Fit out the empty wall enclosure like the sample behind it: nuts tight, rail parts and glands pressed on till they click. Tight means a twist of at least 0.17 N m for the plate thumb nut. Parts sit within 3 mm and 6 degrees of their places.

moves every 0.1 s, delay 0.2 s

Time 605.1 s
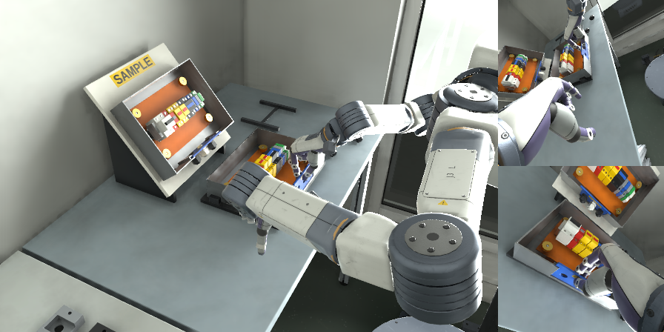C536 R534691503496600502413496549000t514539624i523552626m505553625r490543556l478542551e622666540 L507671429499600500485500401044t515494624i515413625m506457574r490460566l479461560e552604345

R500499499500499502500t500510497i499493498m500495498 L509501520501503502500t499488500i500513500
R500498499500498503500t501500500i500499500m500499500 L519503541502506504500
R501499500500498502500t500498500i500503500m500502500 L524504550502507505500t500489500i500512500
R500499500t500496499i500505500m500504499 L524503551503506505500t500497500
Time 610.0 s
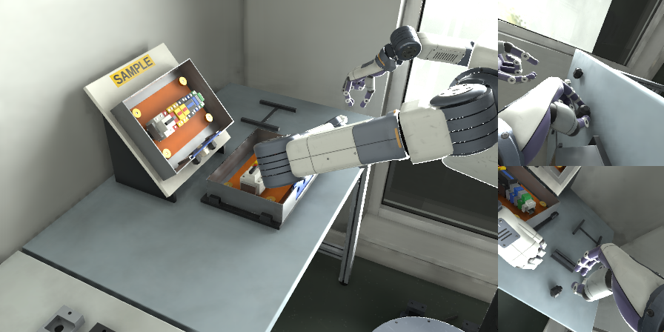C536 R582675573500600500408500540020t515529625i524564625m506564625r490540566l479539559e685641577 L563704551474586545431516430008t515469623i515436625m506457572r490460563l479461557e516639448

L495454484500495500500i502513496m500500497r500500497l500500498
L491459472500494500500t502485496i502515495m500500497l500500498
L487467462500494500500t502481494i502518494m500500497r500499497l500500498
L484476455500494500500t503478492i504521492m500500497l500499498
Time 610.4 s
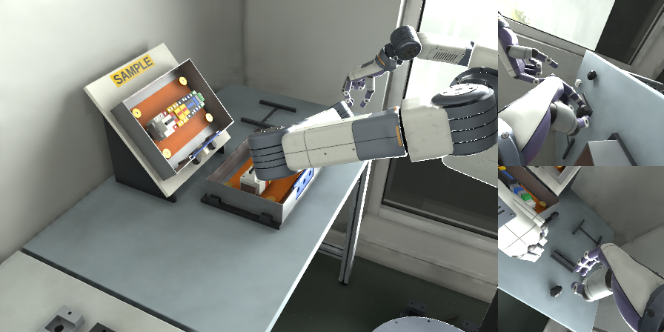C536 R582675574500600500408500540020t515529625i524564625m506564625r490540566l479539559e685641577 L562687547472586543435516425009t515470624i516435625m506456568r490460560l479461554e510631442

L483482452499494501500t503475491i504524491m500500497
L484489452499494501500t504473489i505527488m500499498r499499499l500499499e494489450
L483497451500494500500t504470487i505530486e499490447
L485513457500494500500m500499499r500499499l500499499e505502451
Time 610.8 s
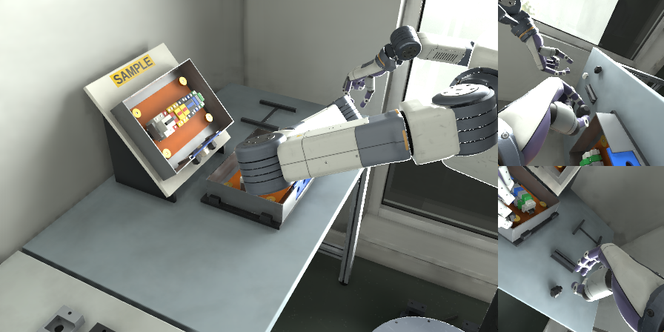C536 R582674573500600500408500540020t515529625i524564625m506564625r490540566l479539559e685641577 L556678530468585541441516421008t514469624i516436625m506456564r490459557l479460552e507627427

L490532470500494500500r500499499e510516466
L495543483499494500500t504474490i504528489
L498544493499495500500t504482494i502520493r500499499l500499500
L500531499500497500500t504489497i501514496r500499499
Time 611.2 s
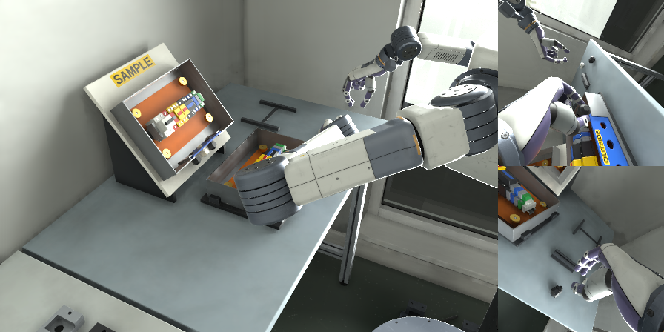C536 R582674573500600500408500540020t515529625i524564625m506564625r490540566l479539559e685641577 L550683513464585538449516416008t514468623i517435625m507455563r490458556l478459551e508628408

L500515500
L500503500
hold
hold
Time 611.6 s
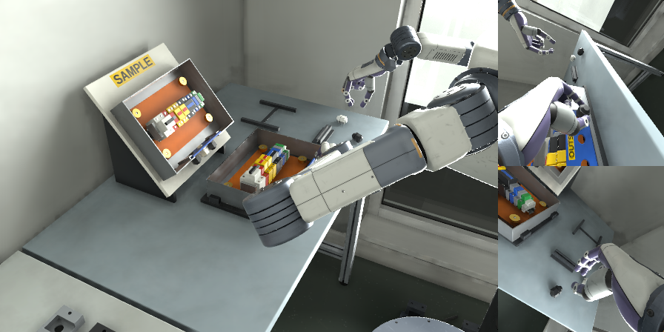C536 R582675573500600500408500540020t515529625i524564625m506564625r490540566l479539559e685641577 L549696511463585536453516413009t515469624i515435625m507455562r490457555l478458551e512636406

L499500501
L497500501500500501500
L495500502
L494500502
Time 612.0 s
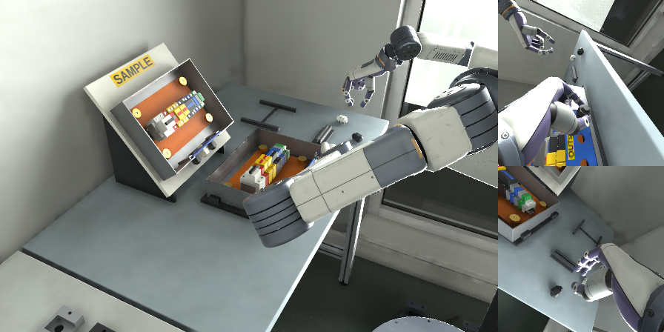C536 R582675573500600500408500540020t515529625i524564625m506564625r490540566l479539559e685641577 L548696511462585536453516413009t516469624i515435625m507455562r490457555l478458551e511636406

L494500502
L494500502t500487497
L495500503
L495500503
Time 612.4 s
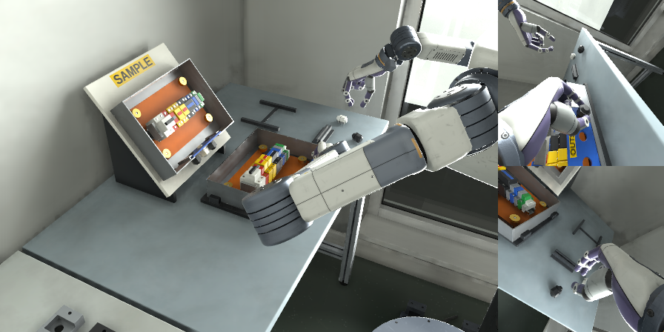C536 R582674573500600500408500540020t515529625i524564625m506564625r490540566l479539559e685641577 L546696512462585536453515413009t516470624i515435625m507455562r490457555l478458551e511635406

L495500503
L495500503t502483495i503516495
Lt502480493i504520493
L499501501500500500500t502476491i504523491
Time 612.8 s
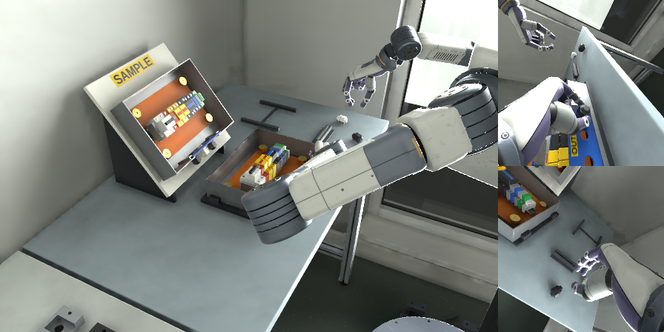C536 R582674573500600500408500540020t515529625i524564625m506564625r490540566l479539559e685641577 L545696513462585536453516413009t515470624i515436625m507455562r490457555l478458551e511635406

Lt501473489i503525489
hold
L499500501
hold
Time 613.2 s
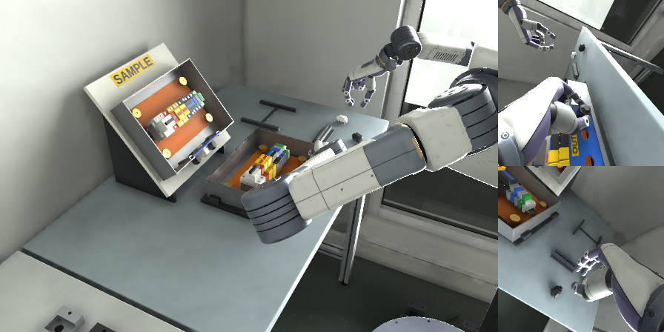C536 R582674573500600500408500540020t515529625i524564625m506564625r490540566l479539559e685641577 L545696513462585536453516413008t516469624i515436625m507455562r490457555l478458551e511635406

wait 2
Rt500498500i500503501m500499500 Lt502472489i505526489
Rt500489502i499514503m499490492
Rt499475502i496527502m499479474
Rt500467499i493533498m500481459
Rt500471496i493525495m501491465
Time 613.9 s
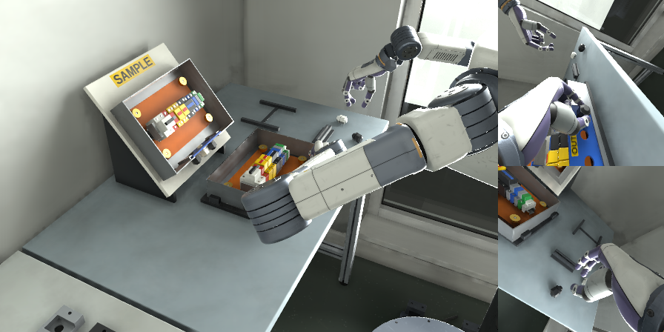C536 R582674573500600500408500540029t515522626i523575628m505557619r490540566l479539559e685641577 L545696513462585536452516413008t515469624i515436625m507455562r490457555l478458551e511635406

hold
Rm500500493
Rm500501496
Rm500501496
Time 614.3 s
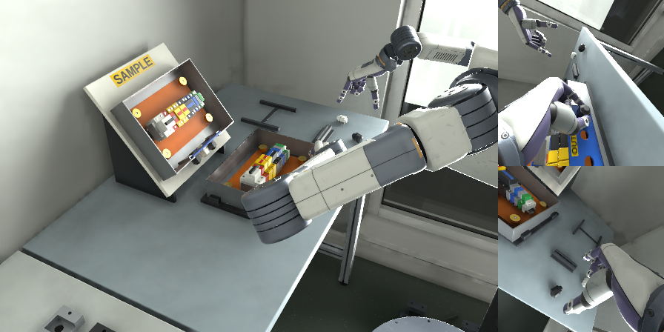C536 R582674573500600500408500540068t515489623i516601625m506542578r490540566l479539559e685641577 L545696513462585536453516413008t515469624i515436625m507455562r490457555l478458551e511635406

Lt502471488i505528488
R500501501500499500500t500510502i499495500 Lt502476491i504523491
R499505505503493500500t500518502i499489500 Lt500492498i501508498
R499509510506486500500 Lt500501500i500499500
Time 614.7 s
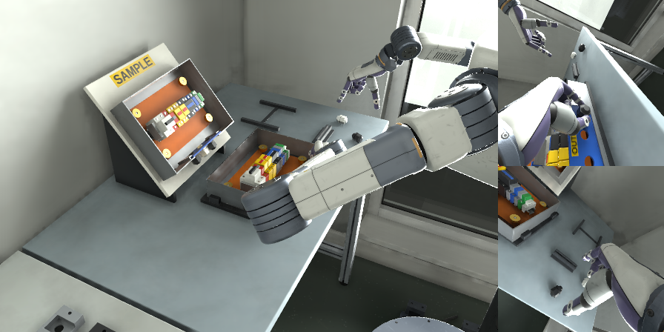C536 R582674573500600500408500539066t515490623i515599626m506543574r490540566l479539559e685641577 L545696513462585536453516413009t515469624i516436625m507455562r490457555l478458551e511635406

R499512513507483500500t500511500i500495499 L502500499t500503500i500497500
R499512514507483501500t500511499i500492499 L505499497t500505500i500495500
R499511512507483501500t500512500i500489500 L511496494t500507500i500494500m500501505r500502504l500502503
R500511512508483502500t500511500i500490500 L514490491i499496500m500501506r500501503l501503505
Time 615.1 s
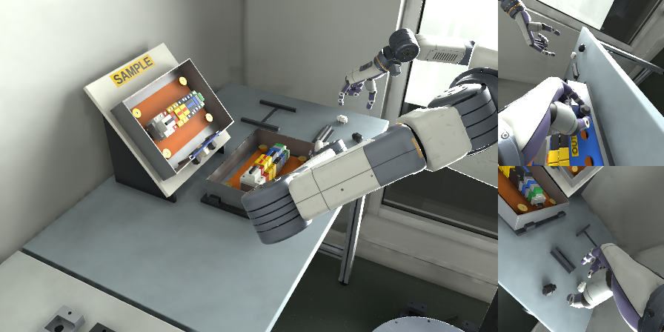C536 R581679579499600509402497518041t515509624i515587626m506543574r490540566l479539559e688639577 L546696512462585536453516413014t515473624i516433625m507455562r490457555l478458551e511635406

R500511512508483502500t501500500i500496500 L506477488t500503500m500500507r500502506l501502506
R501512512507482502500t501504499i501494499m500500499r500500499 L491466485m500500506r500501504
R500512513506482503500t500502500i500495500m500501500r500500501 L478465479m500500505l500500504
R500512513506483504500i500495500r500500501 L472470473r500500502l500500502
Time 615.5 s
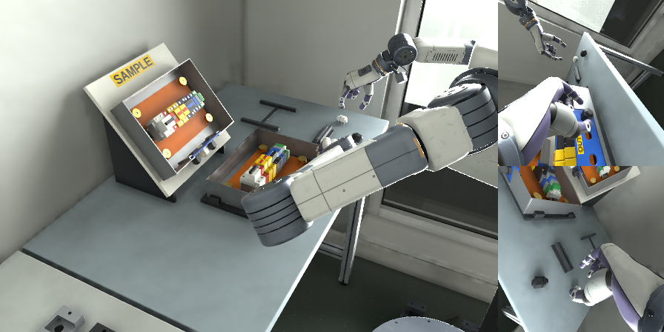C536 R581683583494598518400495495029t515517624i515578625m506543574r490540566l479539559e690638577 L548689508462585536453516413021t515478624i515429625m507456570r490459561l479461556e511634404

R500512512506483504500i500499500m500500501 L469474469m500500502r500500502
R500512513506482504500t500509499i501491499m500500499r500500498l500500499 L468477468r500500502l501500501
R500512514506482505500t500502500i500498500m500500501r499500500l500499500 L467479468r500500502
R501512514506483505500t500506499i500493499m500500499r500500499 L468479469r500500502
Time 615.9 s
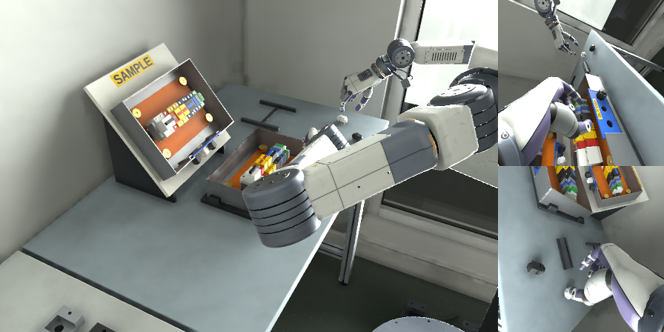C536 R581689590482595524406491466021t515522624i515572625m506543574r490540566l479539559e691636577 L535675495462585536453516413021t515478624i515428625m507456574r490460564l479461559e513614383

R501511513506484505500t500498500i499503500m500500501r500500501 L469480470
R500510512505484506500 L470480471
R500510511504483506500 L469480471
R501510510504483506500 L469480471
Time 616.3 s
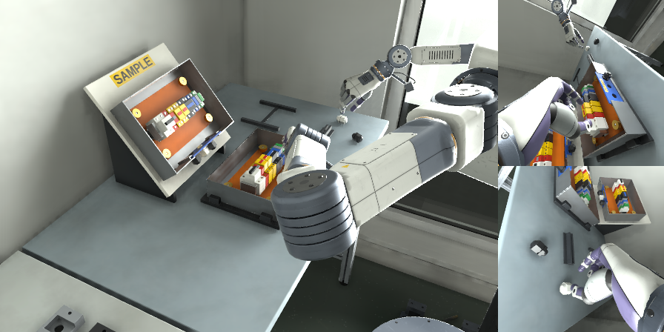C536 R580693595471592526416488447018t515524624i515569625m506543574r490540566l478539559e691637577 L523668484462585536452516413021t515478624i515428625m507456574r490460566l479461560e520606370

R501509510504483506500 L478486479
R501507508504483506500 L491493491
R500505506503488505500 Lt500499500
R500502503501494502500
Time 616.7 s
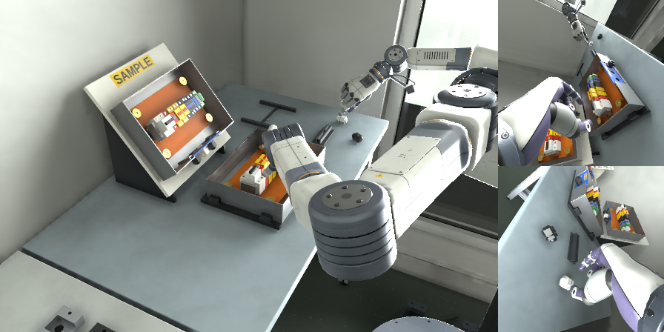C536 R580696599455587521436485425020t515522624i515572625m506543575r490540566l478539559e687642575 L512661474463585536452516414021t515478624i515428625m507456574r490460566l479461560e531602359

hold
R500499500500500500500
hold
hold
